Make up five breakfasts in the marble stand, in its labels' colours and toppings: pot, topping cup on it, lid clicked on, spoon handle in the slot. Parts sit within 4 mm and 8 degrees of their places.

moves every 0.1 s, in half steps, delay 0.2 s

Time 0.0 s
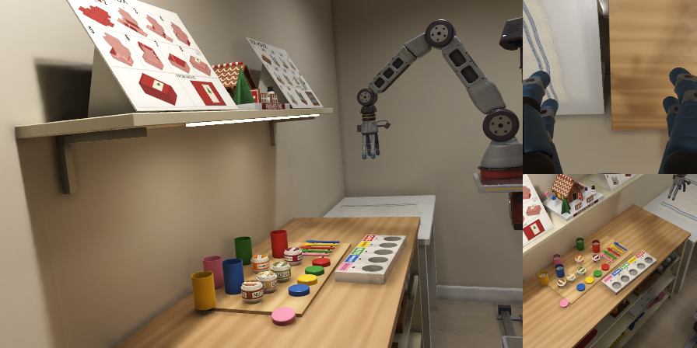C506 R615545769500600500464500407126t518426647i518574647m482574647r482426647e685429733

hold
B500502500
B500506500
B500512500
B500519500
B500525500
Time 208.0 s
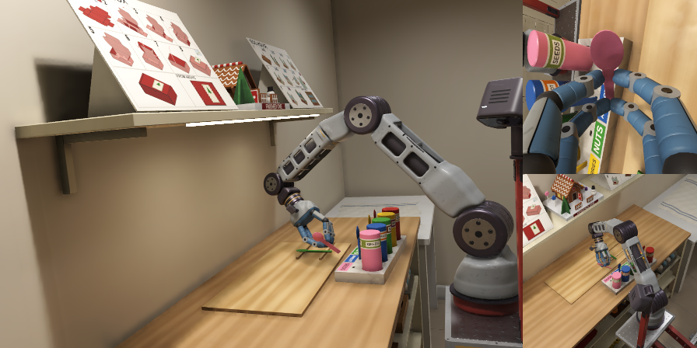C506 R540592594552565444422563500007t518488647i518511647m482506645r482495645e574501584

R518492469459446523500
R522492470456446522500
R525494472456444522500
R525496473458446521500
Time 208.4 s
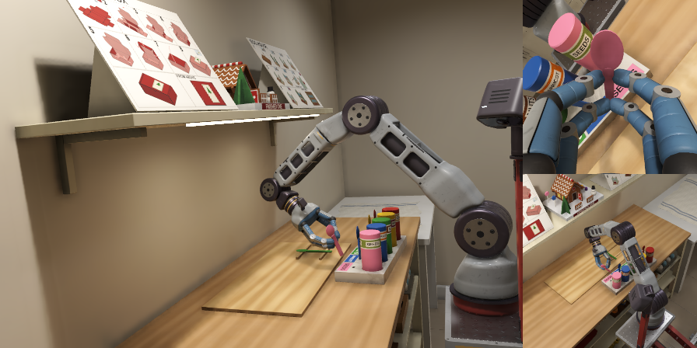C506 R544590587564557449423543452007t518488647i518511647m482506645r482495645e572501580

R525500473457446517500
R526502475459448515500
R523502478464458511500
R518502484473468508500
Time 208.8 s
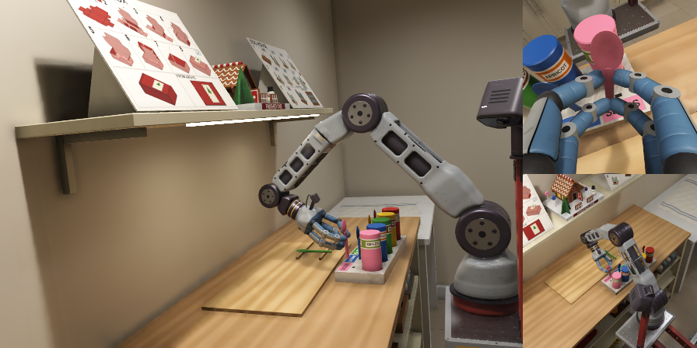C506 R550590582575552459446513417007t518488647i518510647m482506645r482495645e570499575

R508502493485482505500
hold
hold
hold
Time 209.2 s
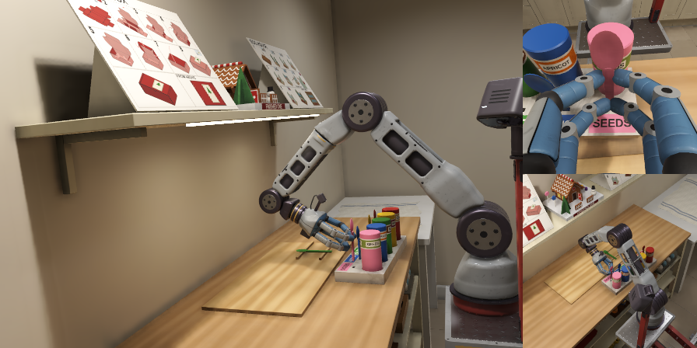C506 R553590580579550464459500409007t518488647i518510647m482506645r482495645e570499573

Ri500484493m500503500r500497500
hold
hold
Rm500503499r500497499
hold
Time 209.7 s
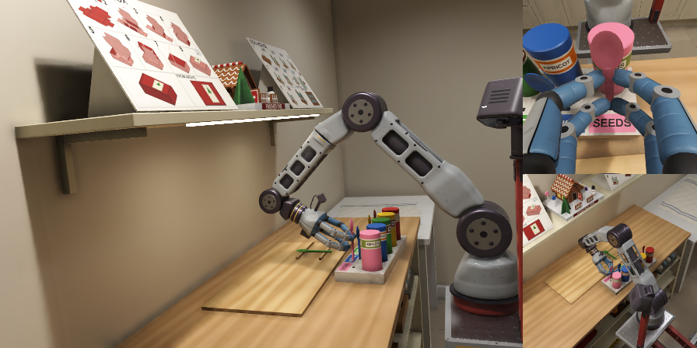C506 R553590580579550464459500409007t518488647i518511647m482508645r482492645e570499573

Rm500503500r500497500
Rm500504501r500496501
hold
hold
R498508499499500496500
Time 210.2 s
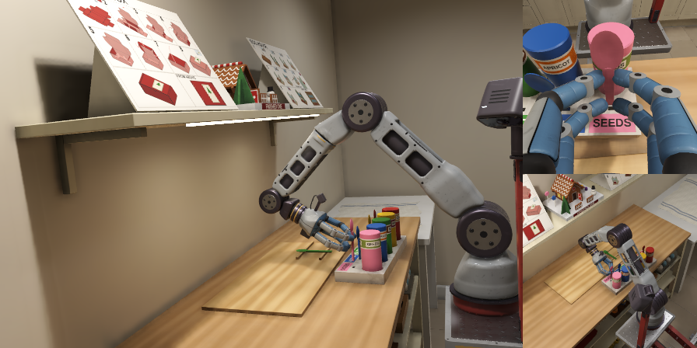C506 R553590580579550464459500409007t518488647i518511647m482512645r482488645e570499573

R495516497498500494500
R495520497498500494500
R499518498
R500514500
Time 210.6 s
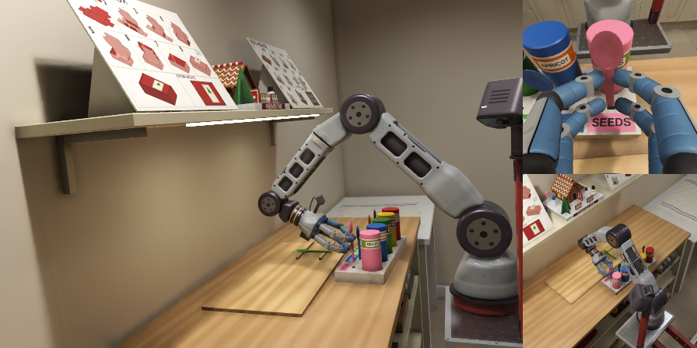C506 R552592580580548464459500409007t518488647i518511647m482513645r482487645e567501573

R500508500
R500510500
R500514500
R500512500
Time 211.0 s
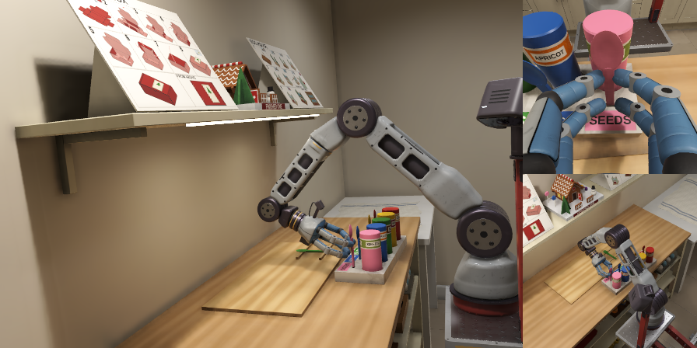C506 R552595580581547464459501409007t518488647i518511647m482513645r482487645e566503574

hold
hold
hold
R500508500
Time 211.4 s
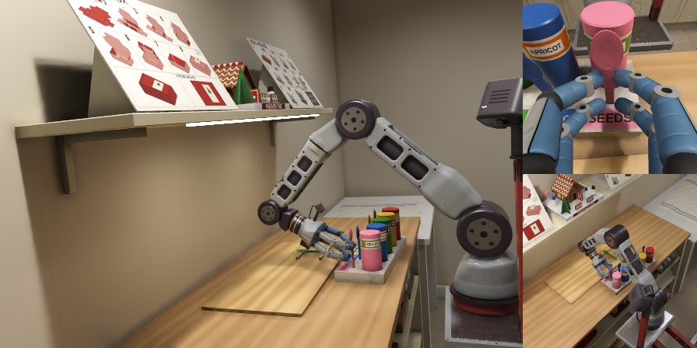C506 R552596580581547464459501409007t518488647i518511647m482513645r482487645e565503574

R501518502
R501520502
R500516500
hold
R500504500
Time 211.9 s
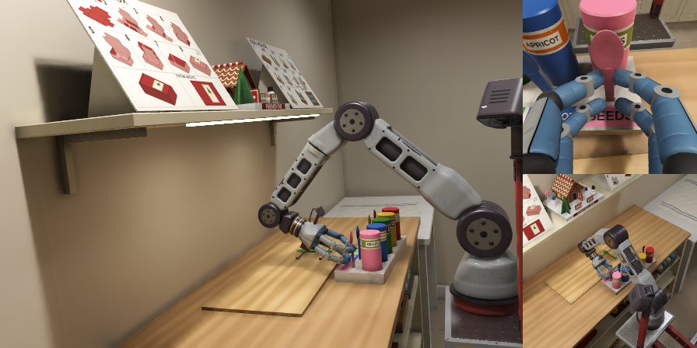C506 R552600580581547464459501409007t518488647i518511647m482513645r482487645e564505575

hold
hold
R498500501t500508497i500488495m500503500r500497500
Rt500503499i500496498m500501500r500499500
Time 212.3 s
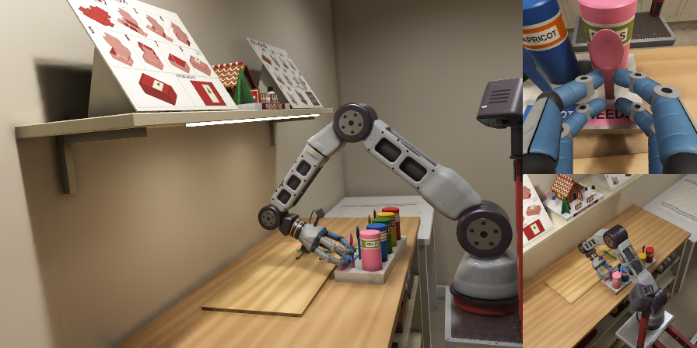C506 R552600580581547464459501409007t518488647i518511647m482513645r482487645e564505575

Rt500499500i500501500
R500500500
Rt500499500
Rt500499500i500501500m500501500r500499500
Rt500497500i500503500m500503500r500497500
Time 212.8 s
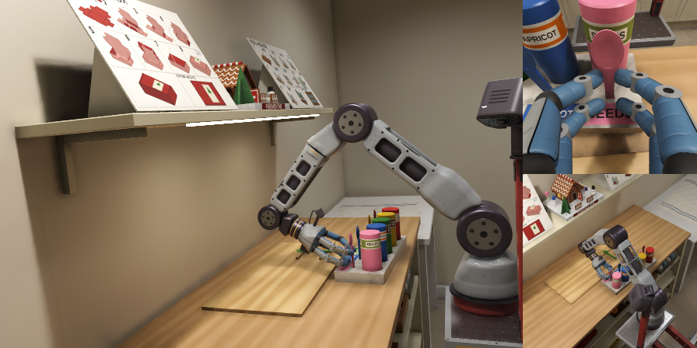C506 R552600580581547464459501409010t518486647i518512647m482514645r482486645e564505575

Rm500502500r500498500
Rt500497499i500503499
Rt500499500i500503500m500500501r500500501
Rt500499500i500503500m500501501r500499501
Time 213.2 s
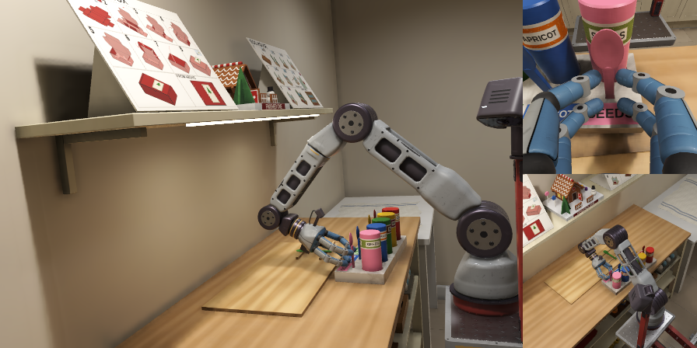C506 R552600580581547464459501409016t518483647i518515647m482516645r482484645e564505575

hold
hold
Rm500501500
Rr500499500
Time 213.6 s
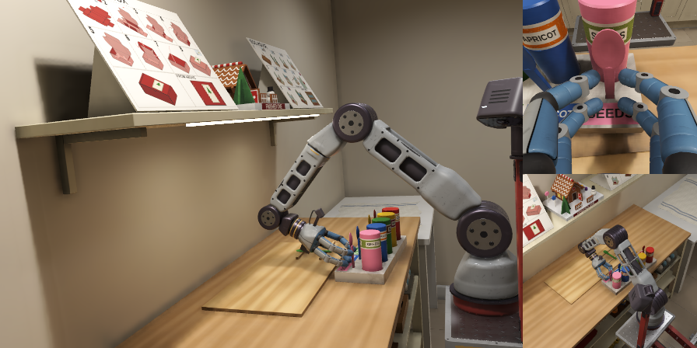C506 R552600580581547464459501409019t518482647i518518647m482517646r482483646e564505575

hold
hold
Rt500498500i500502500m500502500r500498500
hold
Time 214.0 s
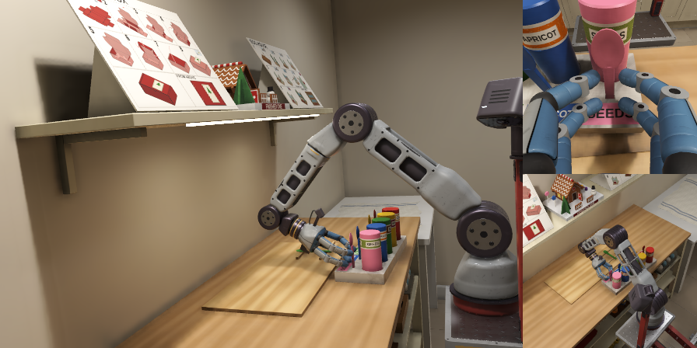C506 R552600580581547464459501409019t518482647i518518647m482518646r482482646e564505575

hold
hold
hold
hold
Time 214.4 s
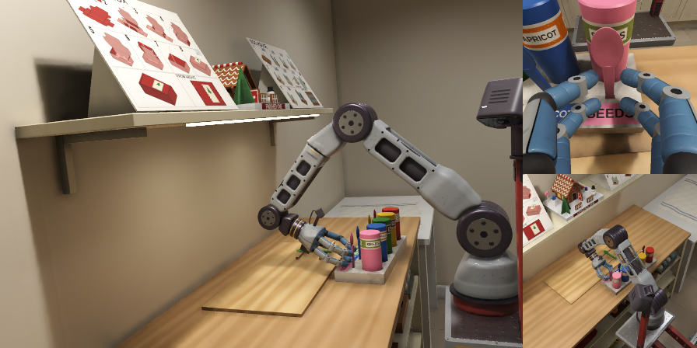C506 R552600580581547464459501409023t518480647i518520647m482519646r482481646e564505575

hold
hold
R489490505t500501500i500498500m500499500r500501500
R476480511502502499500t500505498i500493497m500494498r500506498
R467470521508508498500t500502500i500498500m500499500r500501500
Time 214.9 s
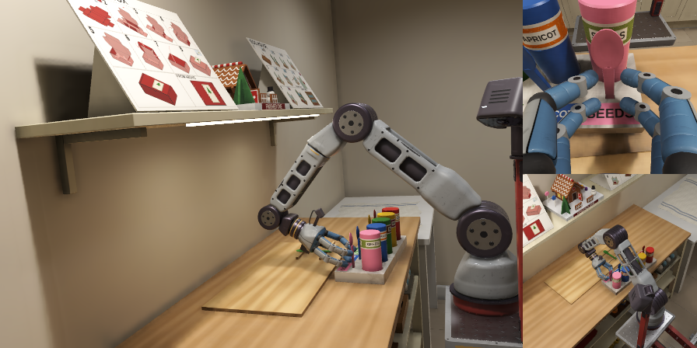C506 R552600580581547464459501409023t518480647i518520647m482519646r482481646e563505575

R467466529513516494500t500502499i500497499m500497499r500503499
R476472537526528488500t500505499i500493498m500494498r500506498
R484486543538540482500t500499501i500501501m500501501r500499501
R491496545546546480500t500498501i500503501
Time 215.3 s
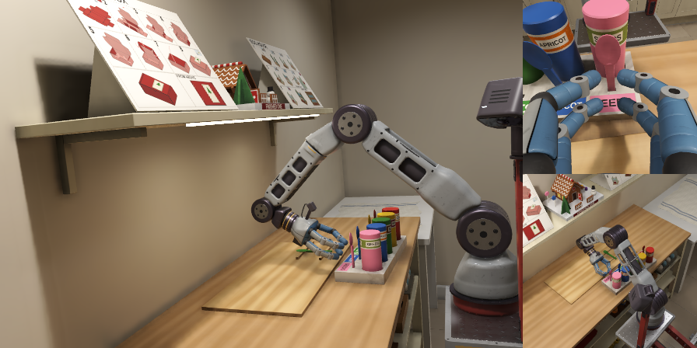C506 R545594585579547460451508413016t518483646i518516646m482516646r482484645e564507578

R493502544546548480500
R494502542546550480500
R494504542546550480500
R493504540549548481500r500499500
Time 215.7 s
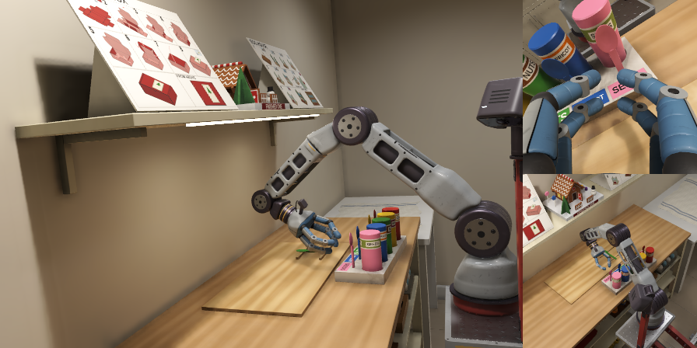C506 R542593595569552450428545447019t518482647i518517646m482517646r482483646e566508585

R491504540549548481500
R493502540548550479500
R493504540546550480500
R493504538546548480500
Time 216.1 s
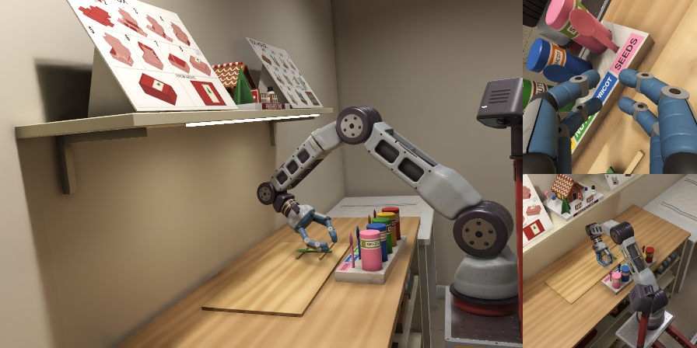C506 R540594602560560447424564488019t518482647i518518646m482517647r482482646e570507590

R493502538548548479500
R493502540548550479500
R493502538549550481500
R493504538549548481500
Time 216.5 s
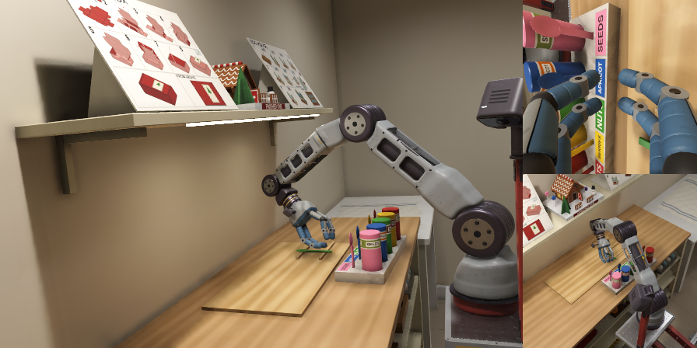C506 R539595611551570449439570537019t518482647i518518646m482517647r482482646e573506592

R493504538548548479500
R493504538546550480500
R493504538546550480500
R491504538548548479500
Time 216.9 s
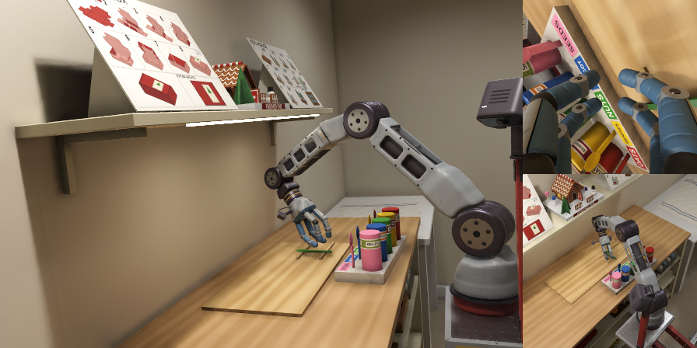C506 R537596619544579458470557576019t518482647i518518646m482517647r482482646e575504592

R489506539548548479500
R491506538549548481500
R491510540547548482500
R492510534539540484500
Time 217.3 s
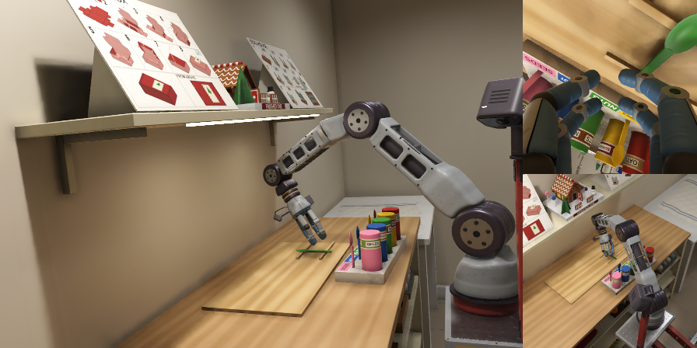C506 R535597628544585471508528596019t518482647i518518646m482517647r482482646e574505592

R493510525529530487500
R498506513517516493500
R499504504
hold
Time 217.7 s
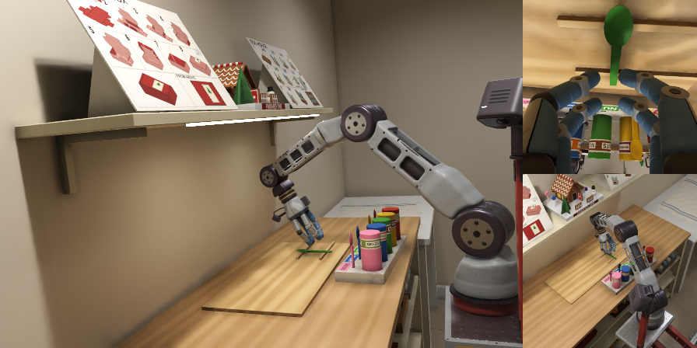C506 R533599634546587481535501594019t518482647i518518646m482517647r482482646e572507592

R500500500500500500500
R500502500
R500516500
R502532501502500501500
R502540501
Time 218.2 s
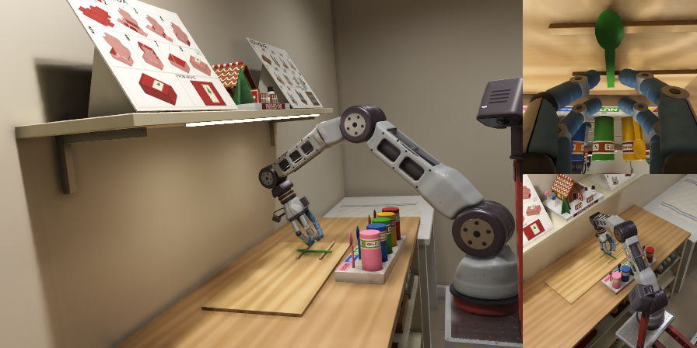C506 R533600635546587482536500593019t518482647i518518646m482517647r482482646e572507593

R500534500
R498520501
R500506500
hold
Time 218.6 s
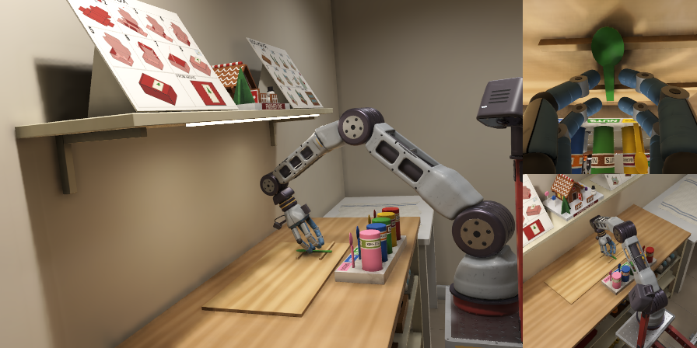C506 R533607635546587483536500593019t518482647i518518646m482517647r482482646e571509594

hold
Rt500502500i500499500m500498500r500501500
Rt500505500i500495500m500495500r500505500
hold
Rt500505500i500495500m500495500r500505500
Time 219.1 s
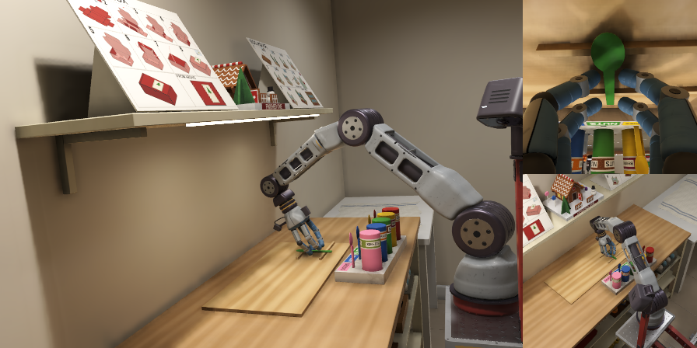C506 R534607635546587483536500593016t518484647i518517646m482516647r482483647e571509594

Rt500505500i500495500m500495500r500505500
Rt500501500i500499500m500495500r500505500
Rm500495500r500505500
Ri500500499m500495500r500505500
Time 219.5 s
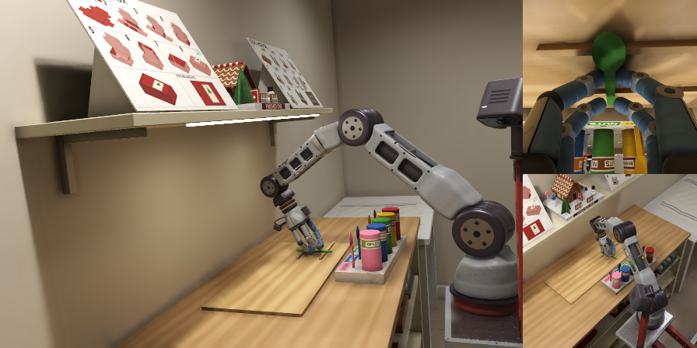C506 R534607635546587483536500593009t518488647i518513647m482510647r482489647e571509594

Rm500495500r500505500
Rt500504498i500494498m500496498r500503498
Rt500508497i500488496m500491495r500508495
Rt500512495i500483493m500486492r500513492
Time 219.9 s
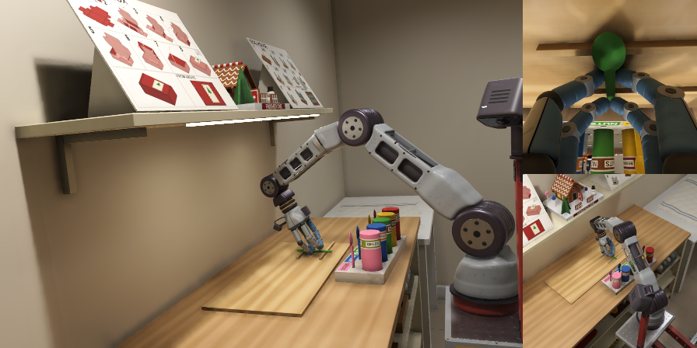C506 R534607635546587483536500593010t518488647i518514647m482506647r482493647e571509594

R500496500498498501500m500487493
R505482496493492504500i500485494r500513494
R511466495486484510500
R520462490474470516500
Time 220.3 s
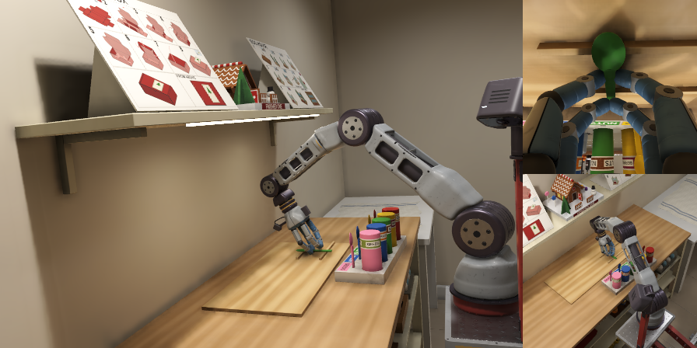C506 R534606635545587482534502594007t518489646i518512646m482505645r482494645e571508593

R528468487462458520500
R531476484456450522500
R531482486455450522500
R531486484455450522500
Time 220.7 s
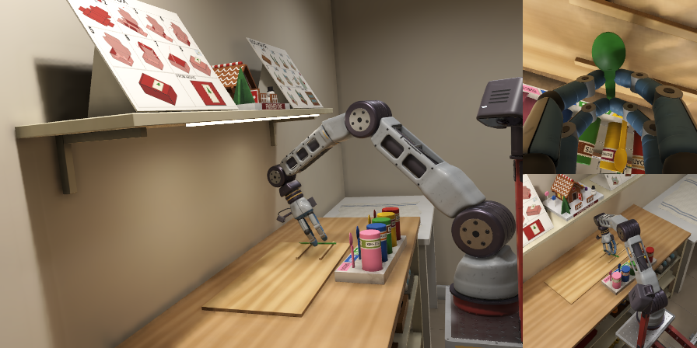C506 R539599632540587473505528596007t518489646i518512646m482505645r482494645e578503593

R531488486455450522500
R529488485455450522500
R529490485455450522500
R529490485455448524500
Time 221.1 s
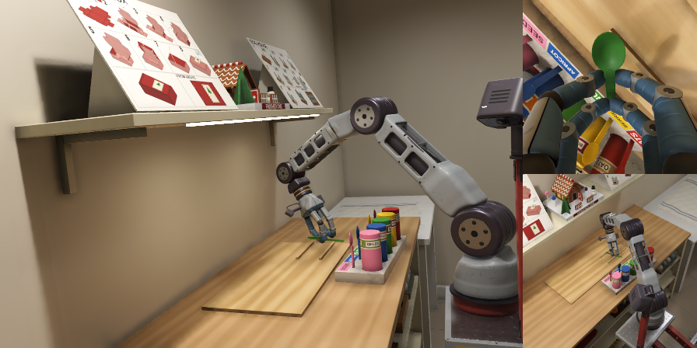C506 R545596628539582459465555576007t518489646i518512646m482505645r482494645e581502595

R529488485455448524500
R529488485456446522500
R527490486456446522500
R525492486458446521500
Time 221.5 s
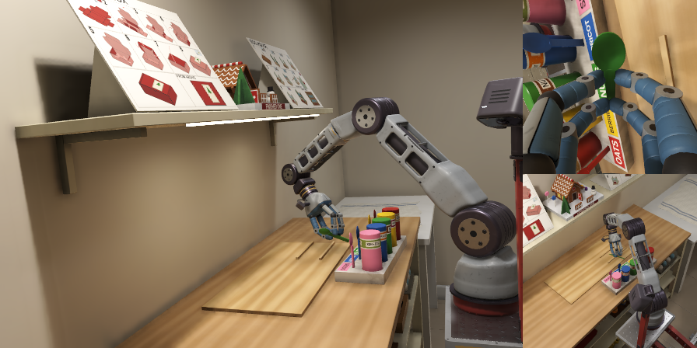C506 R552593625544574449433565537007t518489646i518512646m482505645r482494645e582502597

R528492487458446521500
R527490486458444521500
R525492486458444519500
R524492484460446519500
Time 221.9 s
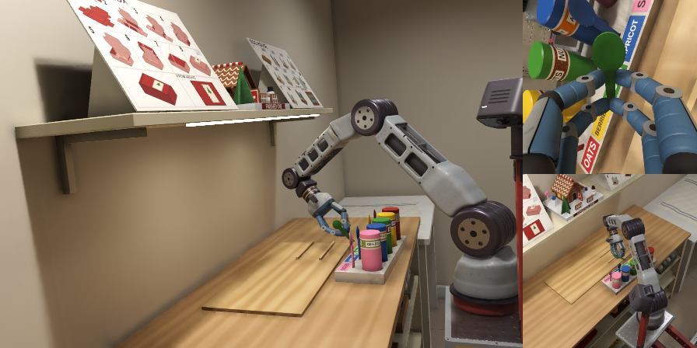C506 R558591622554566447419557487007t518489646i518512646m482505645r482494645e582503597

R523494487460446519500
R525494486458446519500
R523498487457446517500
R523498487456448513500
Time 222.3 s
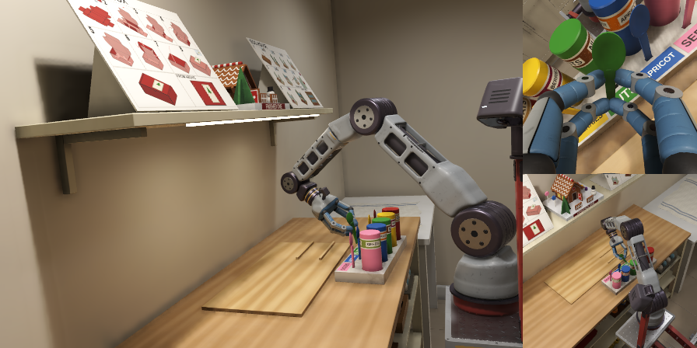C506 R563590619566558452427535441007t518489646i518512646m482505645r482494645e580502594

R521500485458450513500
R519502488463458509500
R516502491473470506500
R507502496484484503500
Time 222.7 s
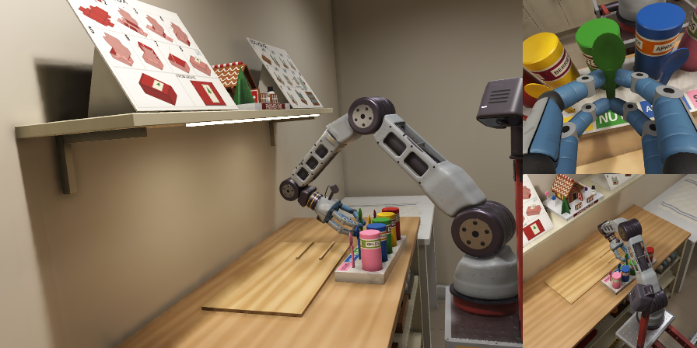C506 R569590616577551462454505412007t518489646i518512646m482505645r482494645e579501591

hold
R500500500
hold
Rt500510496m500503500r500497500
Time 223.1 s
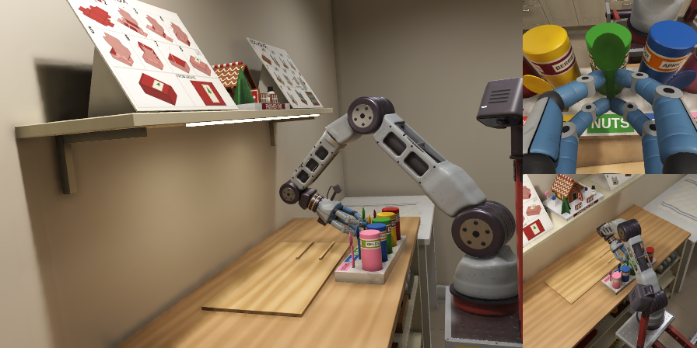C506 R569590616578550463457500409007t518489646i518512646m482505645r482494645e578501591

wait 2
Rm500503500r500497500
hold
Rm500503500r500497500
Rm500503500r500497500
hold
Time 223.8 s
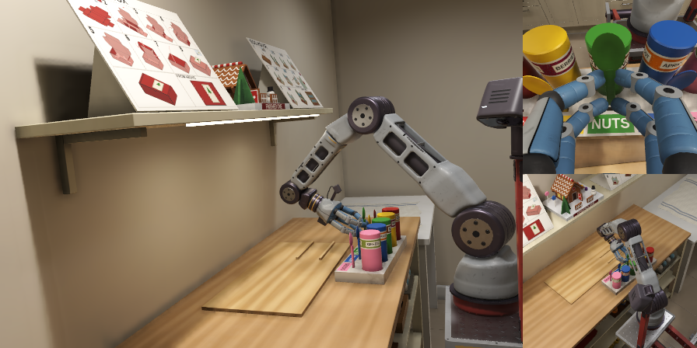C506 R569590616578550463457500410007t518489646i518512646m482510645r482489645e578501591

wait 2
R499514502500498500500
R499526504501498498500
R499526502
R500516500
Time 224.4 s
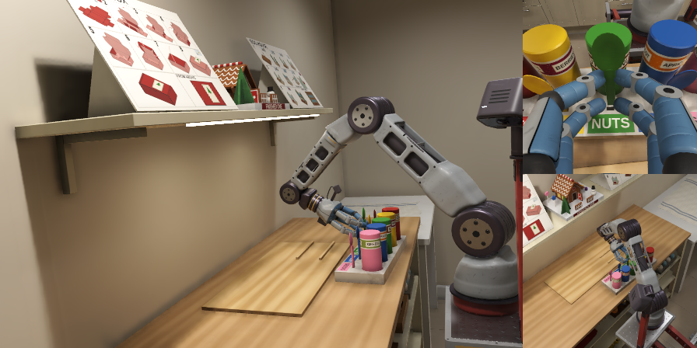C506 R569592616579550464458501409007t518489647i518512646m482512645r482487645e577503592

R500514500
R500514500
R500510500
hold
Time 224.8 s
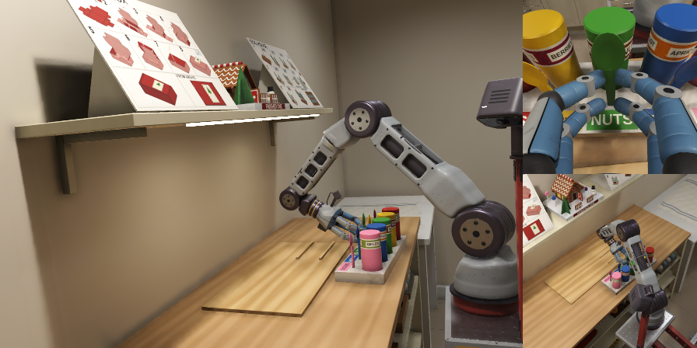C506 R569595617579549464458501409007t518489647i518512646m482512645r482487645e576504593

R500502500
hold
R500502500
R500510500
R500518500
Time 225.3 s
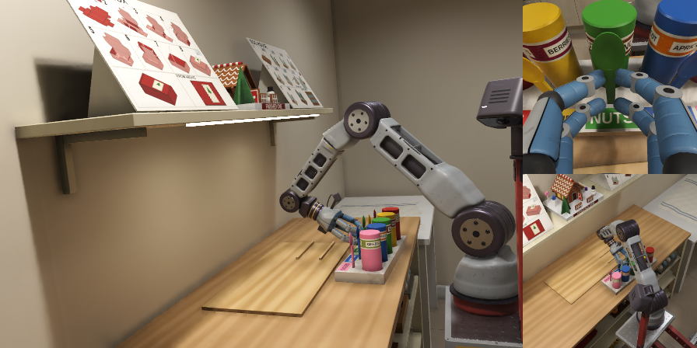C506 R569596617579549464458501409007t518489647i518512646m482512645r482487645e575505593

R500520500
R500514500
R500508500
hold
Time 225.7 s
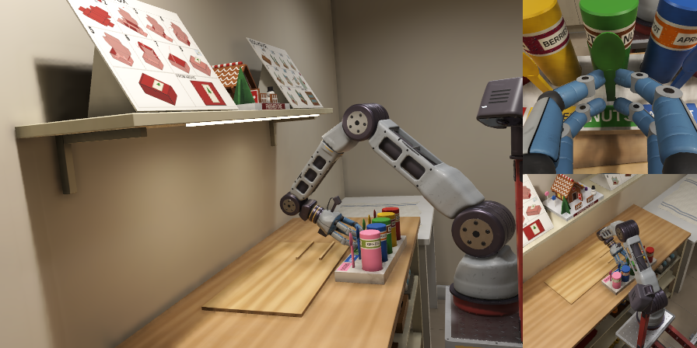C506 R569600617579549464458501409007t518489647i518512646m482512645r482487645e574506594

hold
hold
Rt500505498i500492497m500502500r500498500
Rt499500500i500499500m500501500r500501500
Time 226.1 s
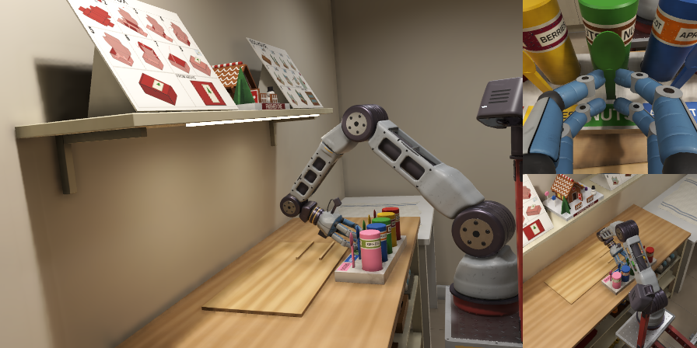C506 R569600617579549464458501409007t518489646i518512646m482512645r482487645e574507594

R498500501t500499500i500501500r500499500
hold
Rt500499500i500501500m500501500r500498500
Ri500501500m500502500r500498500
Rt500496500i500504500m500504500r500496500
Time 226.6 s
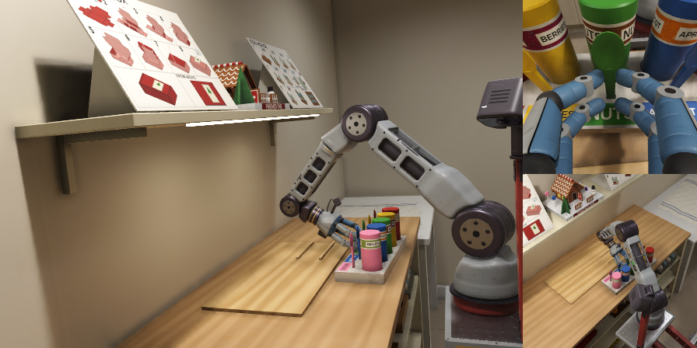C506 R569600617579549464458501409011t518487647i518514647m482513646r482485645e574507594

Rm500502500r500498500
Rt500496500
Rm500501501r500500501
Rm500502501
Rr500499501
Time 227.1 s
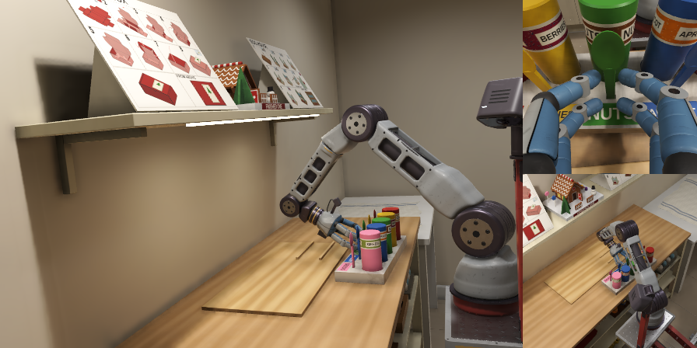C506 R569600617579549464458501409019t518482647i518518647m482516646r482483646e574507594

hold
hold
hold
hold
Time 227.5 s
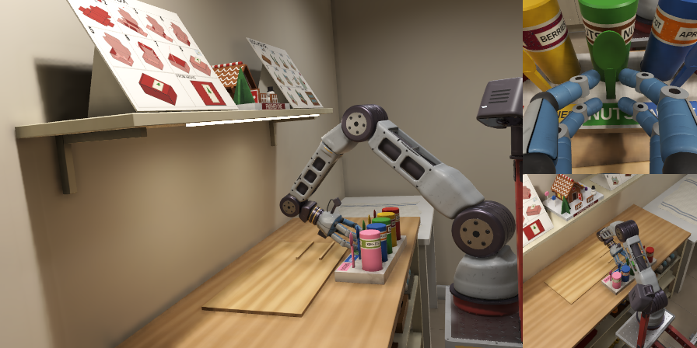C506 R569600617579549464458501409019t518482647i518518647m482517646r482482646e574507594

hold
hold
hold
hold
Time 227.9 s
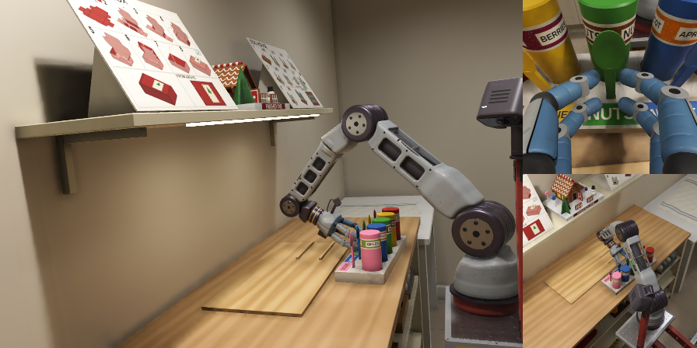C506 R569600617579549464458501409019t518482647i518518647m482517646r482482646e574507594

hold
hold
hold
hold
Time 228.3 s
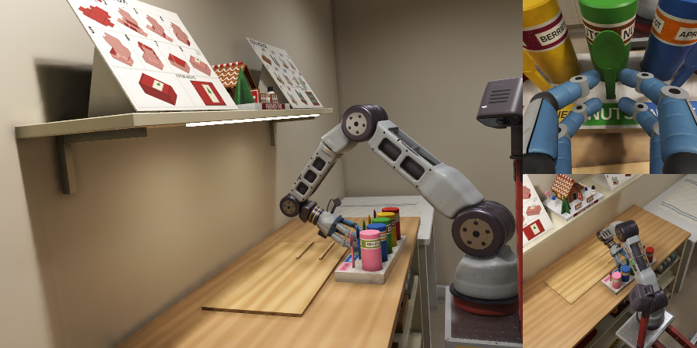C506 R569600617579549464458501409019t518482647i518518647m482517646r482482646e574507594

R494496502
R487492506
R478484511
R471474513
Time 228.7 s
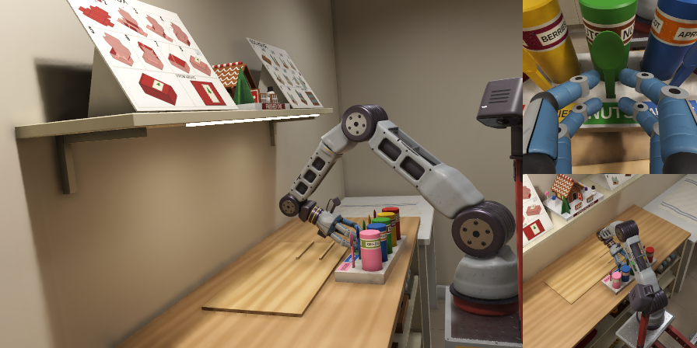C506 R567599617579549464458501409019t518482647i518518647m482517646r482482646e574507594

R469458514
R472450513
R478458511
R480476508
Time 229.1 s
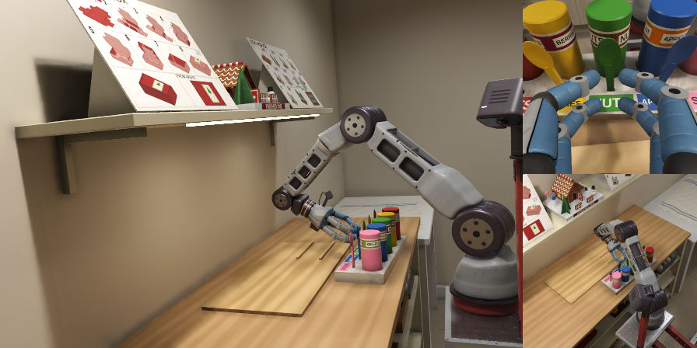C506 R561590620579550464458501409019t518482647i518518647m482517646r482482646e573507593

R483486507
R489492505
R495496504
hold
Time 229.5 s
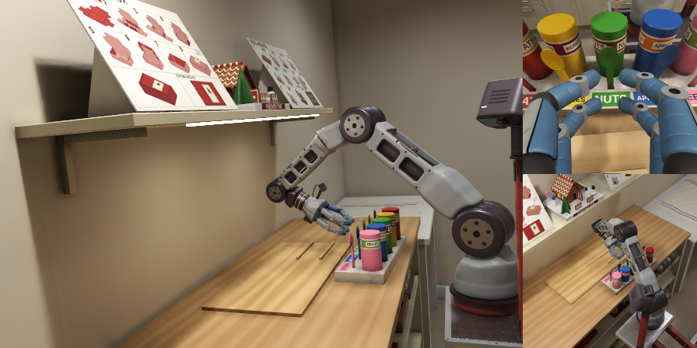C506 R558587621579550464458501409019t518482647i518518647m482517646r482482646e572508593

hold
hold
hold
hold
